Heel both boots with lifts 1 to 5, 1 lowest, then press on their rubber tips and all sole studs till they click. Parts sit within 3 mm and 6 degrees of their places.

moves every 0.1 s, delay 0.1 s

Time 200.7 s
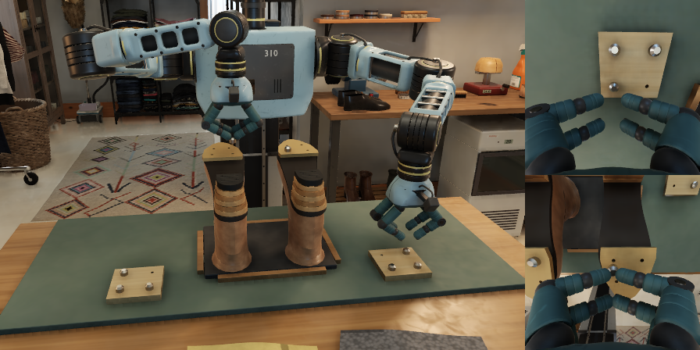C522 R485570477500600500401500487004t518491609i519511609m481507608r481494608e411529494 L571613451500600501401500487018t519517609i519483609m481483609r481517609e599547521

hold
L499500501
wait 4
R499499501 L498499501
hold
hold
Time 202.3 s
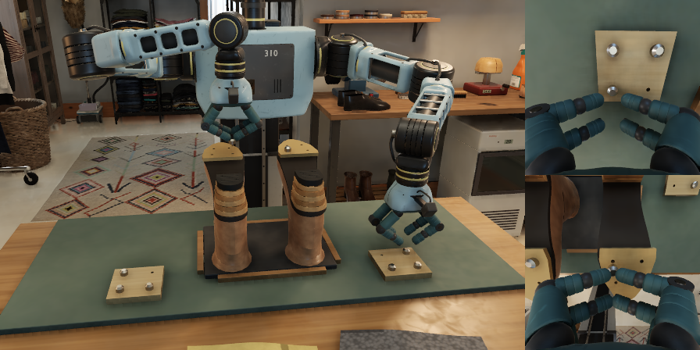C522 R484570477500600500401500487004t518491609i519511609m481507608r481494608e411529494 L570615451500600500401500488018t519517609i519483609m481483609r481517609e599549521

R500509501
R499507501 L500504502t500495500i500505500m500505500r500495500
R499505501 Lt500495500i500505500m500505500r500495500
R499503501 Lt500495500i500505500m500505500r500495500
Lt500499500i500500501m500505500r500495500
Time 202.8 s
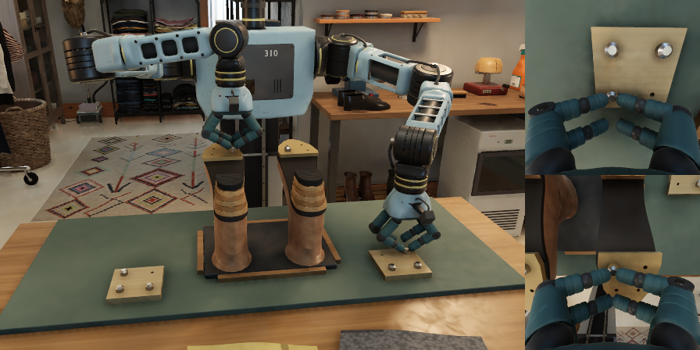C522 R485574476500600500401500487004t518491609i519511609m481507608r481494608e411531494 L570619451500600500401500488008t519512609i519488609m481488609r481512609e598550521

Lt500501499i500499500m500505500r500495500
R500500501 Lt500499499i500501499m500500499r500500499
Lt500496498i500505497m500502498r500498498
Lm500502497r500498497
Ri500494496
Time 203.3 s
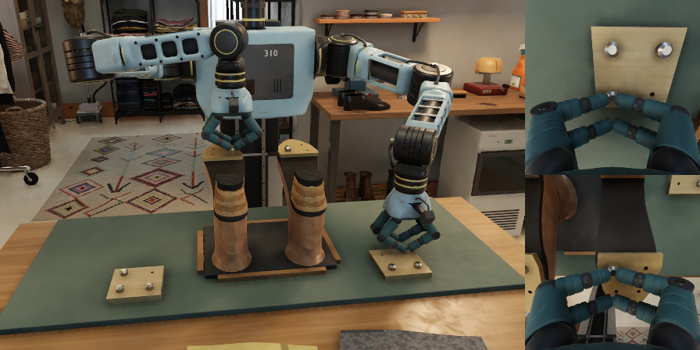C522 R485575476500600500401500487004t518491609i519511609m481507608r481494608e411531494 L570619451500600500401500488004t519509609i519489609m481493609r481507609e598550521

Rm500498499r500502499 L500499501i500505497m500503498r500497498
Rt500502499i500495497 L500498501t500496498i500506496
L500497501i500507496m500503498r500497498
L499496501t500495497i500508495m500504497r500496497
hold
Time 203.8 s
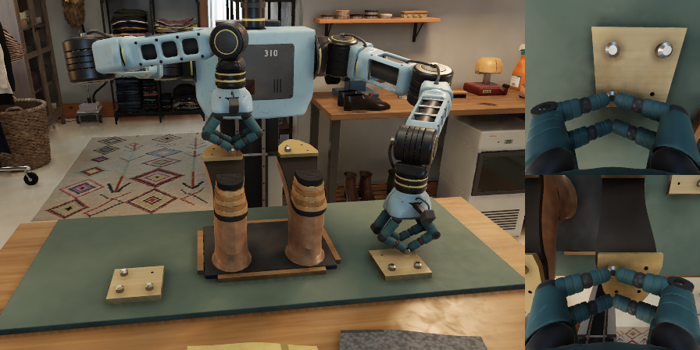C522 R485575476500600500401500487004t518491609i519511609m481507608r481494608e411531494 L570619451500600500401500488004t519509609i519489609m481494607r481506607e599550521

Lt500494496i500509494m500505497r500495497
hold
hold
R499504501 L500497501
R499509501 L500495501
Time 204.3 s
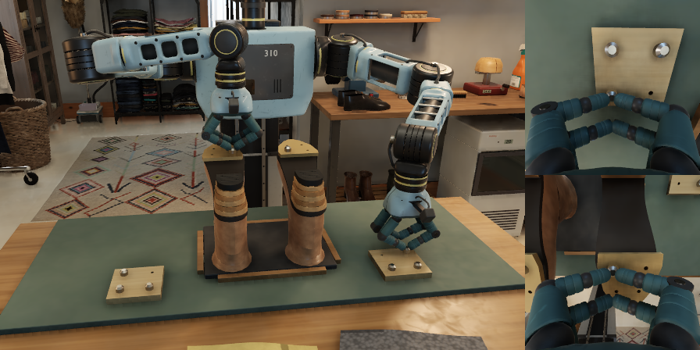C522 R485575476500600500401500487004t518491609i519511609m481507608r481494608e411531494 L570618451500600500401500488004t519509609i519489609m481494607r481506607e599550521

R499514501 L500489501
R500518501t500503499i500495497 L499483501
R499520501t500504498i500494498m500497498r500503498 L495471502500499500500
R499520501t500503499i500495499 L491459504500497500500
R499513501t500501501i500498501m500499499r500501499 L482448510500495500500
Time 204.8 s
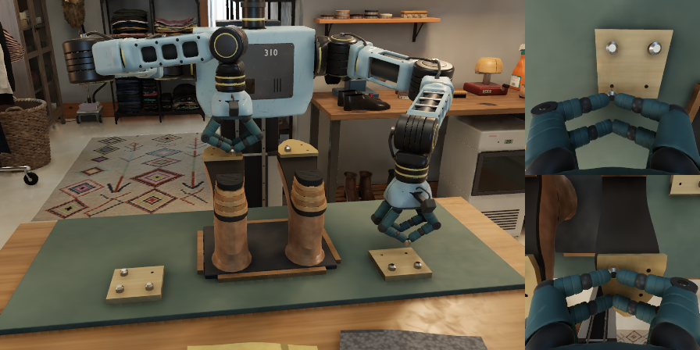C522 R485577476500600498401500487005t518491606i519512606m481506608r481494608e411532494 L569612451500600500401500487004t519509609i519489609m481494607r481506607e599548521

R499505501t500498502i500500502m500502500r500498500 L473441516500494500500
R498499501t500496503i500502503m500504501r500496501 L462440523501492500500
R498494501t500494503i500504503m500506501r500494501 L455443528501491500500
R499493501t500492503i500507504m500508501r500492501 L449448532501491500500
R499492501t500493502i500507503r500493501 L446453535501491500500e490479492
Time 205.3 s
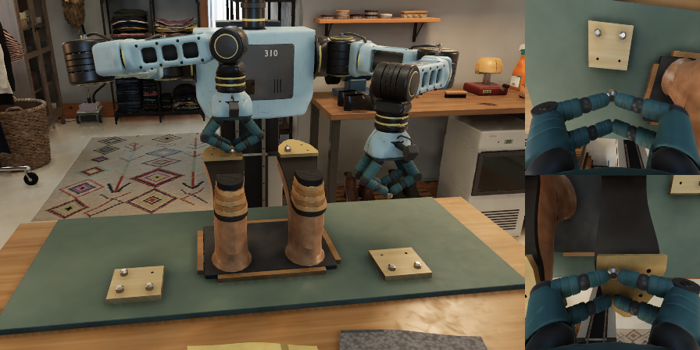C522 R485577476500600499401500487010t518488607i519513606m481510608r481491608e411532494 L558589458500600499402499478004t519509609i519489609m481494607r481506607e601539522

R499488502t500498501i500501502 L443459538501491500500e485478489
R496484499i500499501m500503501 L443464539501491500500e483481488
R484484487r500498500 L445472537501493500500
R468487473 L450478533501495500500
R453496459 L459487526501496501500
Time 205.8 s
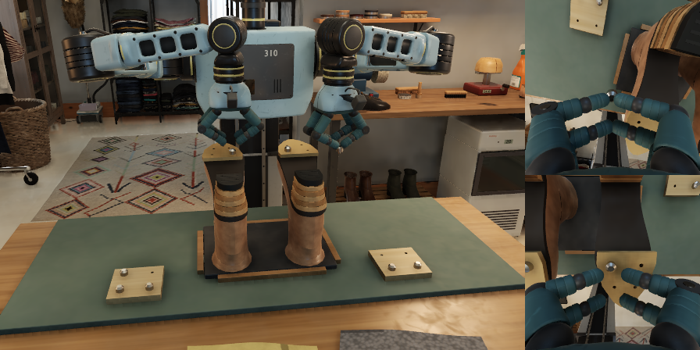C522 R484572476500600500401500487018t518483609i519517609m481516609r481484609e410530494 L537573472500600499406500466004t519509609i519489609m481494607r481506607e595531518

R443506452 L468494520
R440516449 L480500513
R440524449 L489503508
R443533450e485510509
R446542453e490512506 L500502502
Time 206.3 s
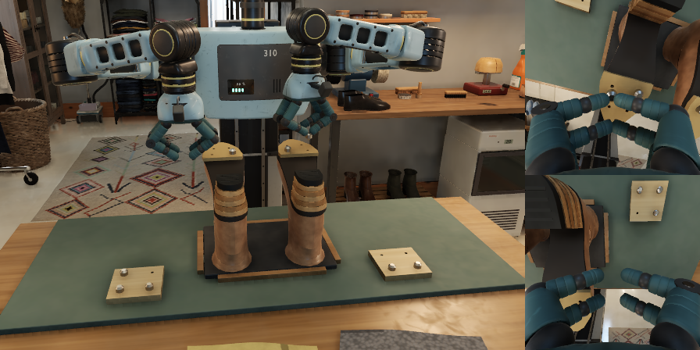C522 R460574455501600501401501487018t518483609i519517609m481517609r481483609e400533499 L522569481500600500407500462004t519509609i519489609m481494607r481506607e589529514

R451551458
R457558464
R466563472
R476563480
R486555489
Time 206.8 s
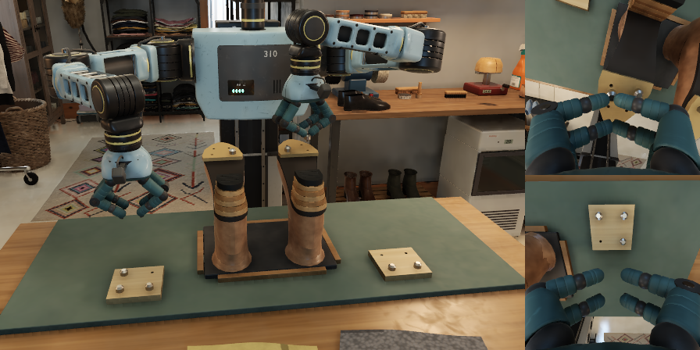C522 R440596437500600501401501487018t518483609i519517609m481517609r481483609e397540501 L521570481500600500407500462004t519509609i519489609m481494607r481506607e589529514

R493543495
R498529499
R500517500
R501508501
hold
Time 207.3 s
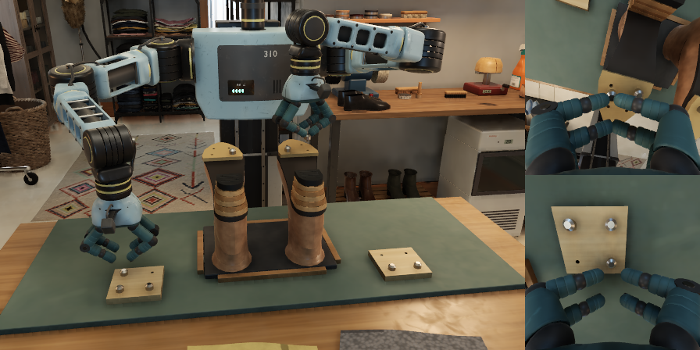C522 R436614434500600500401500487018t518483609i519517609m481517609r481483609e399547500 L521570481500600500407500462004t519509609i519489609m481494607r481506607e589529514

hold
hold
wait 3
R502499502 L501500502
L502500502
hold
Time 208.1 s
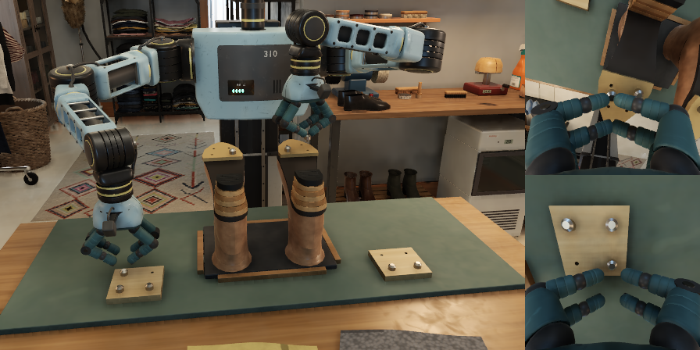C522 R436615434500600500401500487018t518483609i519517609m481517609r481483609e399547500 L521570481500600500407500462004t519509609i519489609m481494607r481506607e589529514

R501499501
hold
hold
R501503501 L501503500
R501508501 L501506499
R501512501 L501509500
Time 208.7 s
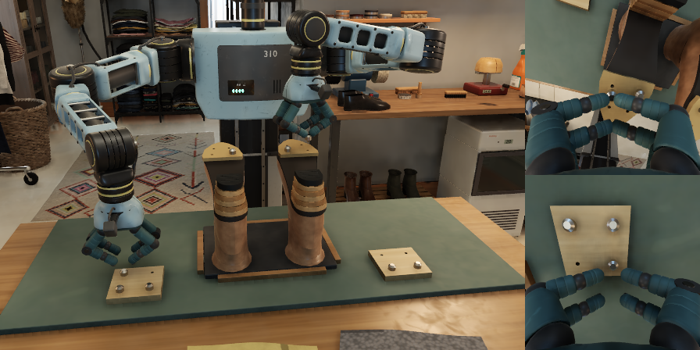C522 R436615434500600500401500487018t518483609i519517609m481517609r481483609e399547500 L522570481500600500407500462004t519509609i519489609m481494607r481506607e590529514

R500512502t500505500i500495500m500495500r500505500 L501510500
R500508502 L501509501
Rt500505500i500495500m500495500 L501507501
Rt500505500i500495500m500495500r500505500 L501504502
Rt500505500i500495500m500495500r500505500 L500503502
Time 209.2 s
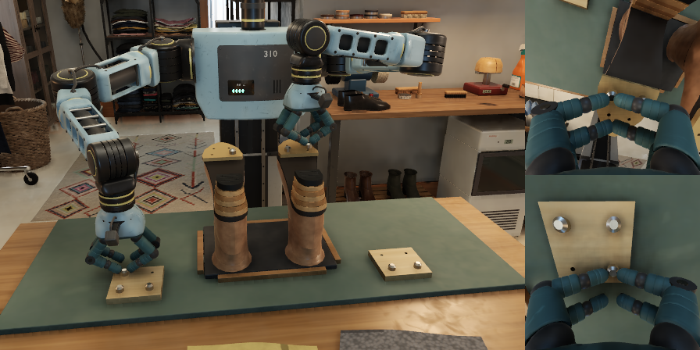C522 R436619434500600500401500487008t518488609i519512609m481512609r481487609e400549500 L522574481500600500407500462004t519509609i519489609m481494607r481506607e590531514

Rt501500500i500501500m500495500r500505500
Ri500501499m500495499r500505500 L500501501
Rt500499499m500496500r500505500
Rt500502499i500496498m500499499r500501499
Rt500504498i500494497m500497497r500502497
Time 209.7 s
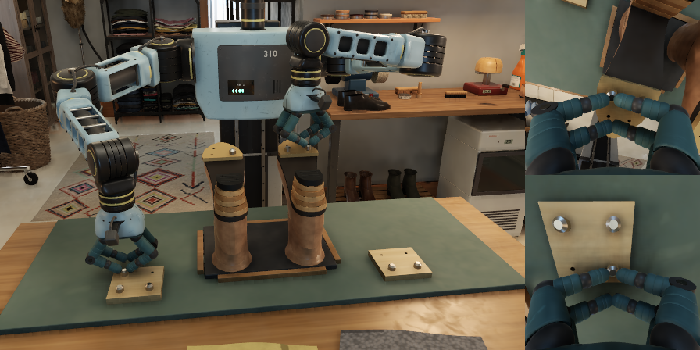C522 R436619434500600500401500487007t519489609i519512609m481507610r481493609e400549500 L522575481500600500407500462004t519509609i519489609m481494607r481506607e590532514

hold
hold
R500498501
R500496501t500504498i500494497m500497498r500503498
Rm500496497
R501496501i500493496r500504497
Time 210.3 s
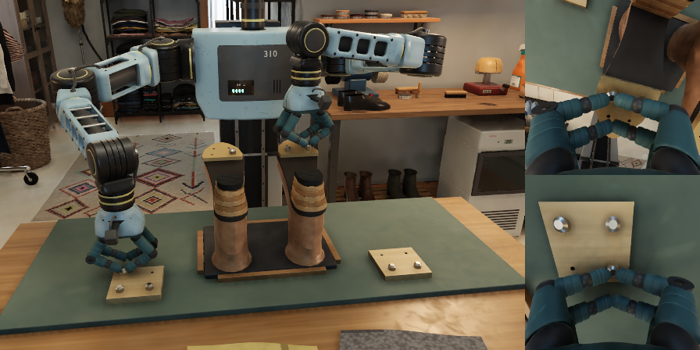C522 R436618434500600500401500487004t519491609i519511609m481506608r481493608e399549500 L522575481500600500407500462004t519509609i519489609m481494607r481506607e590532514

Rt500505497m500496497
Rr500505497
Ri500492495m500495497
hold
Ri500492494 L501500501
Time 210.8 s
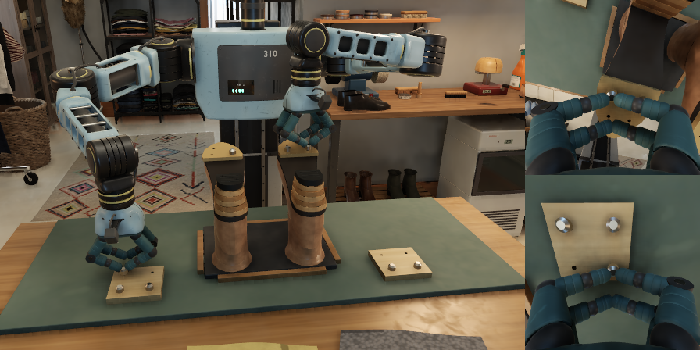C522 R436618434500600500401500487004t519491609i519511610m481506608r481494607e399549500 L522575481500600500407500462004t519509609i519489609m481494607r481506607e590532514

R501498501 L501504501
R501495501 L501509501
R501490501 L501514502
R501483502 L501518502
R503471504500501500500 L501520501
R508458507500503500500 L502520501t500496498i500507497m500504497r500496497
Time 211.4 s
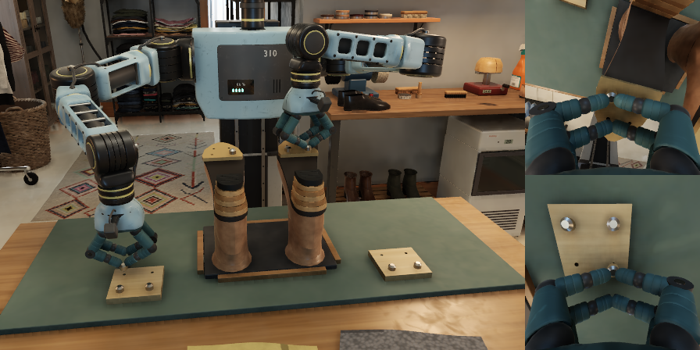C522 R436615434500600500401500487004t519491609i519511610m481505608r481494608e399548500 L522576481500600498407499462004t519509608i519489607m481494607r481506607e590532514

R516446515500505500500 L502513501t500499501i500503501m500501499r500499499
R523441523501507500500i500491493m500495496r500505496 L502506501t500501502i500499502m500499500r500501500
R531441531501508500500t500505496 L502499501t500503503i500497503m500497500r500503500
R537444538501509500500 L502494501t500506503i500495503m500495500r500505500
R541448544501509500500e502479499 L502493502t500508503i500492504m500492501r500508501
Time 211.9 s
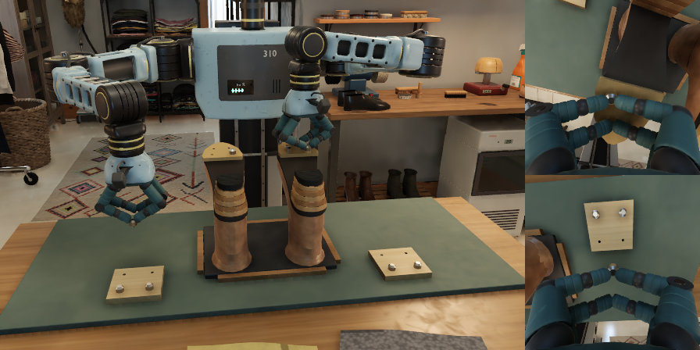C522 R441596440500600499400500493004t519491609i519511609m481505608r481494607e396540502 L522577481500600498407499462005t519509606i519488605m481493608r481507608e590533514

R544453548501509500500 L501492502t500508502i500493503m500493501r500507501
R546458551501509500500 L500489503t500503501i500499502m500495501r500505501
R546464552501508500500 L502483500m500496501r500503501
R544472549501507500500 L511477488500501500500t500499500
R540479544501506500500 L523476474500502500500r500502500
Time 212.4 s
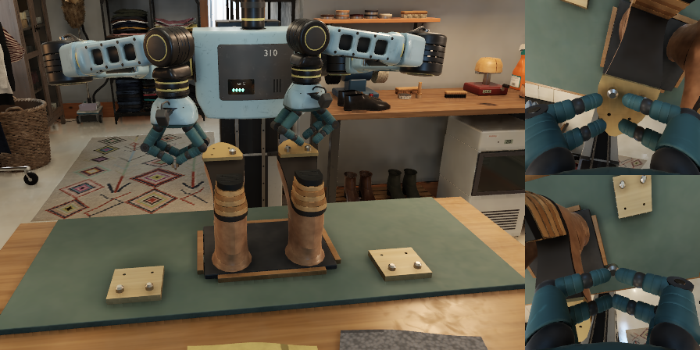C522 R461574460500600499400500508004t519491609i519511609m481505608r481494607e397533501 L522573481500600500407500462020t519518609i519482609m481484609r481515609e590531514

R533488536 L536487459500504500500r500501500
R526494527502503500500 L546501448500506500500
R516500518 L550517443499508499500
R509503511 L550529443499508499500
L546541447499509499500
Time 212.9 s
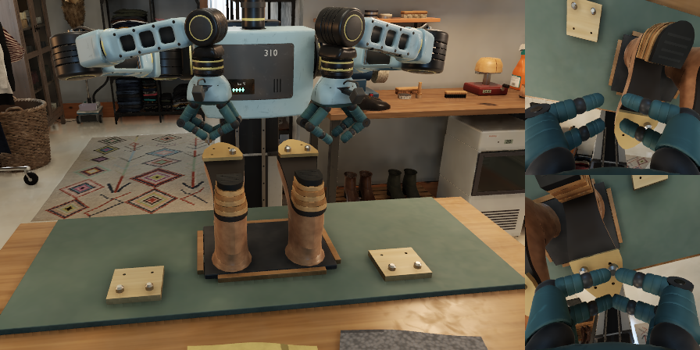C522 R475569475499600500401499514004t519491609i519511609m481505608r481494607e404530497 L536569463499600501405499468018t519517609i519483609m481483609r481517609e591530515

R501502503 L543549451499509499500
L538558457498509499500
R500500501 L533564463498508499500
L525567473498508500500
L518564481498506499500
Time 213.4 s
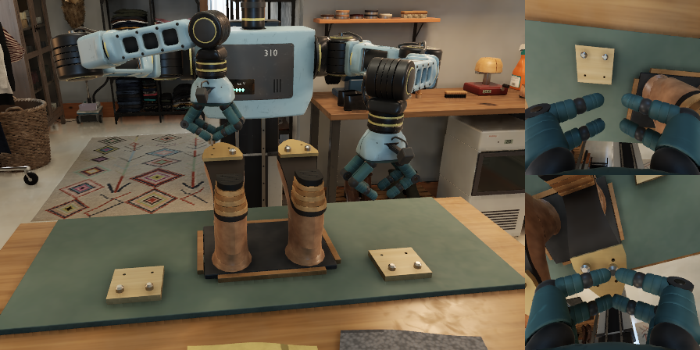C522 R476570476500600500401500514004t519491609i519511609m481505608r481494607e404530497 L553588444499600501402500480018t519517609i519483609m481483609r481517609e587539511

L511555490498505499500
L505542495
L502528499
L500517500
L500508501
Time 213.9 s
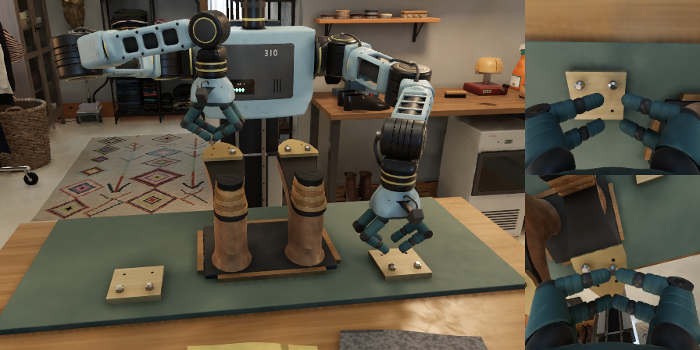C522 R476570476500600500401500514004t519491609i519511609m481505608r481494607e404530497 L559612437500600501401500487018t519517609i519483609m481483609r481517609e582548510

hold
hold
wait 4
R499500501 L499499502
hold
hold
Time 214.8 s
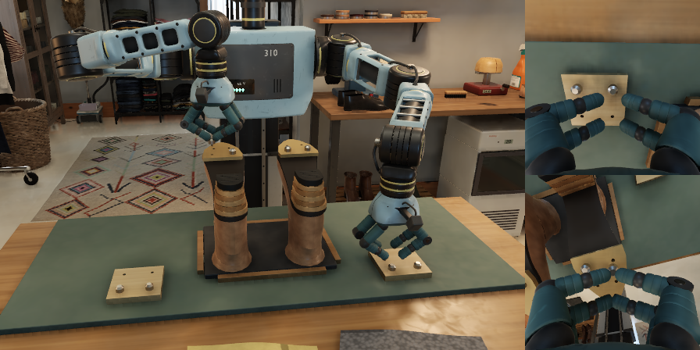C522 R476570476500600501401500514004t519491609i519511609m481505608r481494607e404530497 L559615437500600500401500487018t519517609i519483609m481483609r481517609e582549510

hold
R500503500 L499503501
R500506499 L499508501
R499509499 L499512502
R499510500 L500512502t500495500i500505500m500505500r500495500
R499509501 L500508502
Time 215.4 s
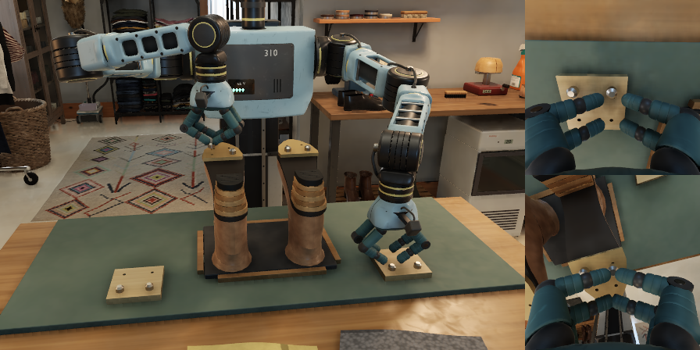C522 R475572475500600501401500514004t519491609i519511609m481505608r481494607e404531497 L559617437500600500401500487018t519517609i519483609m481483609r481517609e581550510

R500507502 Lt500495500i500505500m500505500r500495500
R500504501 Lt500495500i500505500m500505500r500495500
R500503501 Lt500495500i500505500m500505500r500495500
Lt500495500i500505500m500505500r500495500
Lt500501499i500500499m500505500r500495500
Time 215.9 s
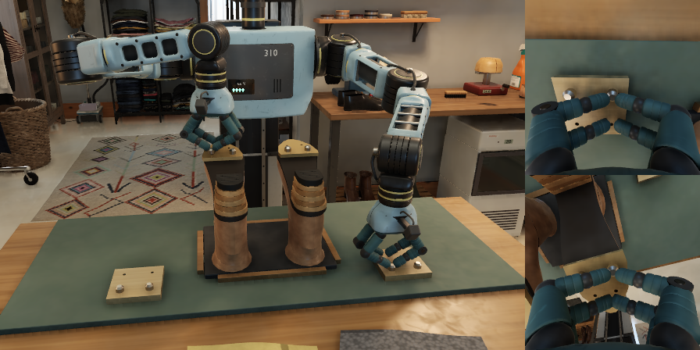C522 R475575475500600501401500514004t519491609i519511609m481505608r481494607e403532497 L559619437500600500401500487005t519510610i519489610m481490609r481510609e581551510

L500500501t500499499i500502499m500501500r500500499
Lt500497497i500505496m500502497r500498497
Rt500504498i500493494m500497497r500503498 Lt500496498m500502497
Rt500502499i500495496m500499499r500501499 Lr500497498
Li500505497
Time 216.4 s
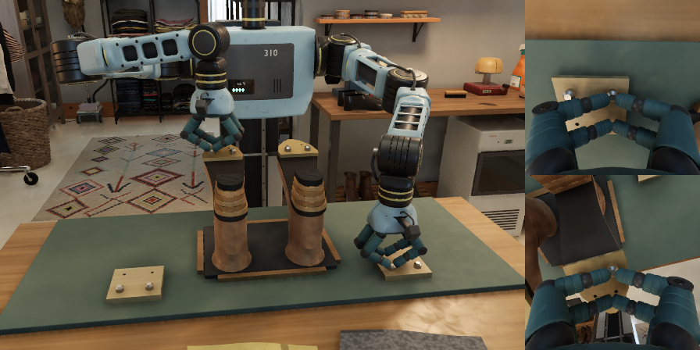C522 R475575475500600501401500514004t519491609i519510609m481506608r481494607e403532497 L559619437500600500401500487004t519510609i519490609m481493608r481507607e581551510

L500498501t500496497i500506496m500503498
L500496501t500495497i500507496r500497498
hold
L499496502i500508495m500504497r500496497
hold
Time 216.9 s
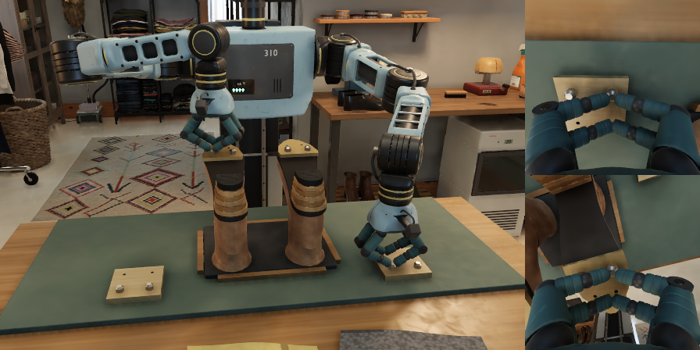C522 R475575475500600501401500514004t519490610i519510609m481506608r481493608e403532497 L559618437500600500401500487004t519509609i519489610m481494608r481506607e581551510

Lt500494496i500509493m500505496r500495496
hold
hold
R500504501 L500498501
R500509501 L500495501
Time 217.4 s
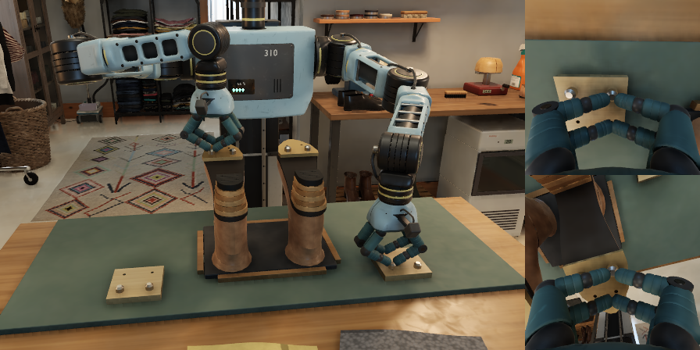C522 R475575475500600501401500514004t519490609i519510609m481506608r481493608e403532497 L559618437500600500401500487004t519509609i519490610m481494607r481506607e581551510

R500514502 L500489501
R500518502500499500500t500503499m500497499r500503499 L500481502
R500520501t500504499i500494498m500496498r500503498 L498467503
R499520501t500503499i500495499m500497498 L496453505
R499513501t500501501i500498501m500499499r500501499 L491439509
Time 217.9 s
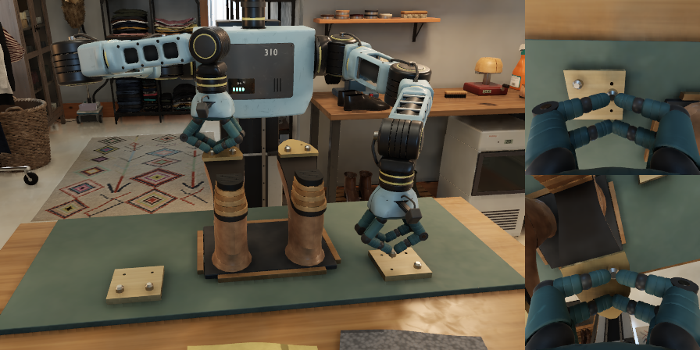C522 R476577475500600498401500513005t519491606i519512605m481505608r481493608e403533497 L559610438500600499401500487004t519509609i519490610m481494607r481506607e582548510

R499506501t500498502i500500502m500502500r500499500e500499500 L485432515
R499499501t500496503i500502503m500504501r500496501 L477430524
R499494501t500494503i500504503m500506501r500494501 L470433533
R499493501t500493503i500507504m500509501r500492501 L464441542e510475507
R500493501t500493502i500508504 L459449549e507478506
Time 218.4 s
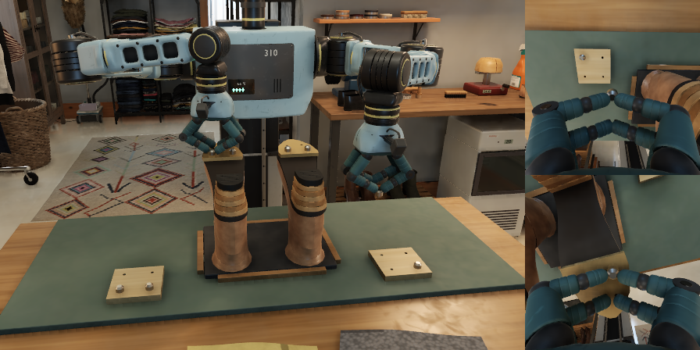C522 R475576475500600500401500513012t519486608i519514607m481510608r481489608e403532497 L550582446500600499401500487004t519509609i519490610m481494607r481506607e588537512

R500489502t500498501i500502502r500496501 L454459556e504480505
R499485499m500503501r500497501 L451467559
R492484485i500498500 L448478561
R483487467500498500500 L448486561
R474497449500496500500 L450494558
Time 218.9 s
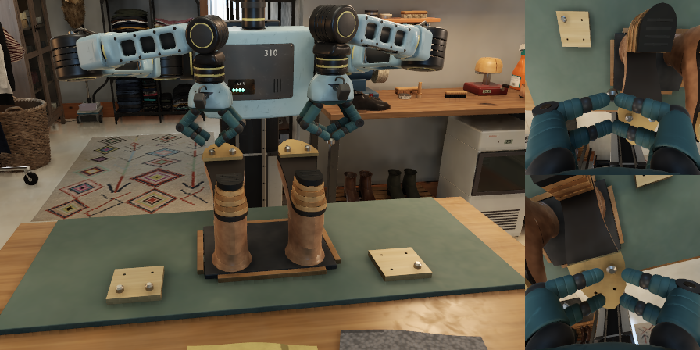C522 R474571472500600500401500513018t519483609i519518609m481516609r481483609e403530497 L530567470501600498401500487004t519509609i519490610m481494607r481506607e590529515

R469507438500494500500 L455501552
R467518433499492500500 L464506542
R467527434499491500500 L473509532
R469536437498491501500 L484510520
R471544442498491501500 L492509512
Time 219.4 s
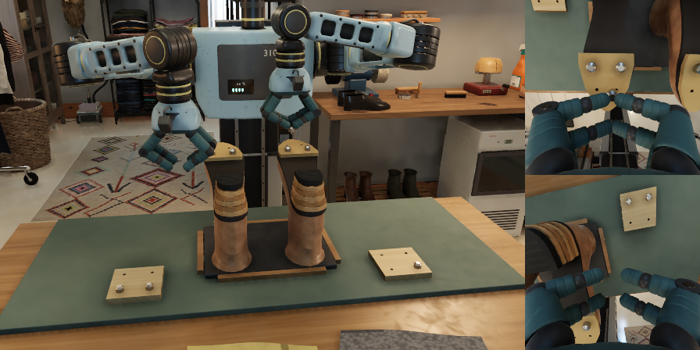C522 R462575448501600502400501504018t519483609i519517609m481517609r481483609e405533496 L515567487501600499401501487004t519509609i519490610m481494607r481506607e585527512

R475553449498491501500
R479561457498491500500
R484563468498492500500
R488560478498494501500 L500500501
R493550488498496501500
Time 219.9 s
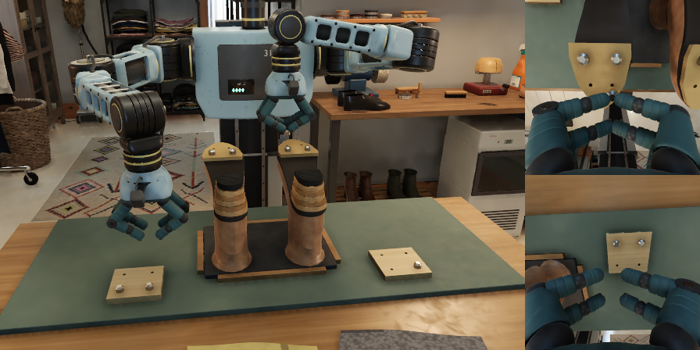C522 R452598427501600502400501492018t519483609i519517609m481517609r481483609e413542492 L513570490500600500401500487004t519509609i519490610m481494607r481506607e585528511

R497539495498497501500
R499527499
R501516501
R501507501
hold
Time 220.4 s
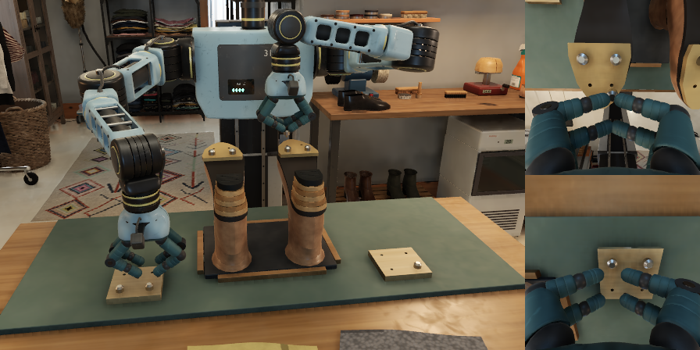C522 R450614423500600500401500487018t519483609i519517609m481517609r481483609e417548492 L512570490500600500401500487004t519509609i519490610m481494607r481506607e584528511

hold
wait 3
R500504502 L501503501
R501508502 L501507500
R501511502 L501510500
R501511501t500505500i500495500m500495500r500505500 L501510500
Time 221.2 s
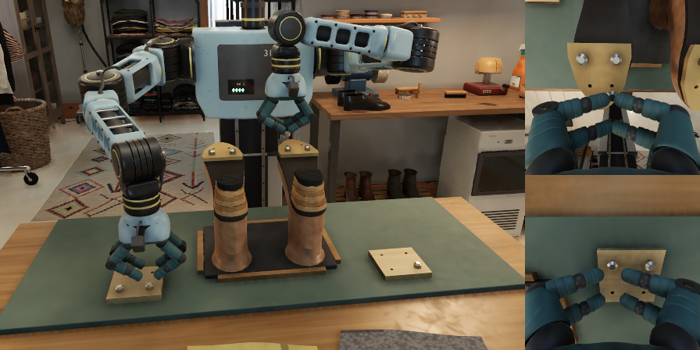C522 R450615423500600500401500487018t519483609i519517609m481517609r481483609e417549492 L512570490500600500401500487004t519509609i519490610m481494607r481506607e585529511

R500508501 L501508501
Rt500505500i500495500m500495500r500505500 L500506501
Rt500505500i500495500m500495500r500505500 L500505501t500495497i500510492r500495497
Rt500505500i500497500m500495500r500505500
Rt500499500i500501500m500495500r500505500 L500502501
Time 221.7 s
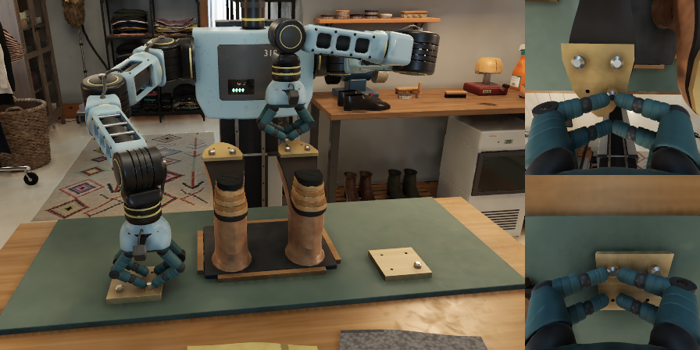C522 R450619423500600500401500487007t519489609i519512609m481511609r481488609e418551492 L513574489500600500401500487004t519509609i519490610m481494607r481506607e585530511

Rm500495500r500505500
Rt500502499i500497499m500499499r500501499
Rt500505498i500494497m500497497r500503497
hold
hold
